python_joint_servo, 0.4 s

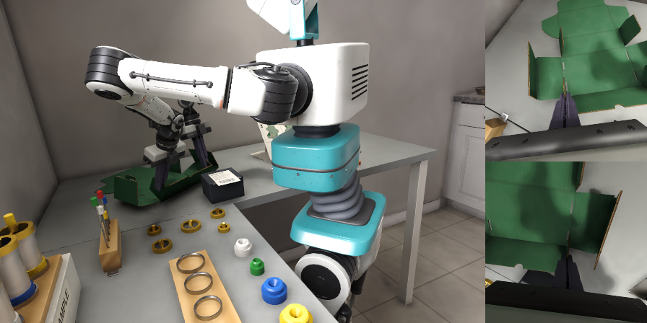R joints 95 9 -113 56 -63 83 -134, 525 -80 64, -23 3 -97, -8 -100 -1, 2. L joints 107 33 -125 108 -112 54 -99, 537 150 65, 43 -3 -90, -7 -100 0, 2. Torso joints 397. Base. Camera -226 771 441, 53 -79 -32, -84 -53 -9
right.servo_j([1.656, 0.160, -1.975, 0.971, -1.094, 1.453, -2.345])
right.gripper.move(0.002)
left.servo_j([1.870, 0.574, -2.189, 1.881, -1.960, 0.937, -1.736])
left.gripper.move(0.002)
torso.move(0.397)
base.move(0.000, 0.000, 0.000)

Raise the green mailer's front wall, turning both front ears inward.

right.servo_j([1.571, 0.170, -1.944, 0.815, -0.966, 1.663, -2.400])
right.gripper.move(0.000)
left.servo_j([1.843, 0.471, -2.112, 1.673, -1.543, 1.030, -2.121])
left.gripper.move(0.000)
